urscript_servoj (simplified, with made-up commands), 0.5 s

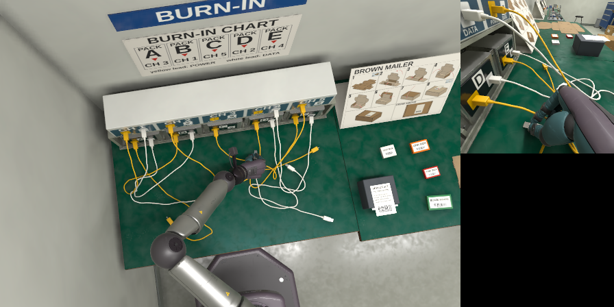R joints -37 79 -49 91 -2 16 140, 628 -117 42, 54 -12 -83, -20 -98 1, 0, tips 15 40 124, 17 51 126, 6 44 68, -10 41 61, -22 40 55. Torso joints 699. Base. Camera 363 34 1581, 18 -4 -98, -17 -99 0
servoj([-0.6490, 1.3770, -0.8598, 1.5855, -0.0334, 0.2779, 2.4370])
rq_move(255)
set_thumb([0.015, 0.040, 0.124])
set_index([0.017, 0.051, 0.126])
set_middle([0.006, 0.044, 0.068])
set_ring([-0.010, 0.041, 0.061])
set_little([-0.022, 0.040, 0.055])
set_torso([0.699])
set_base([0.000, 0.000, 0.0000])

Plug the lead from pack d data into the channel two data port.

servoj([-0.6551, 1.4039, -0.8580, 1.6021, -0.0205, 0.2474, 2.4501])
rq_move(231)
set_thumb([0.015, 0.029, 0.124])
set_index([0.015, 0.067, 0.126])
set_middle([0.006, 0.044, 0.074])
set_ring([-0.010, 0.039, 0.065])
set_little([-0.020, 0.038, 0.058])
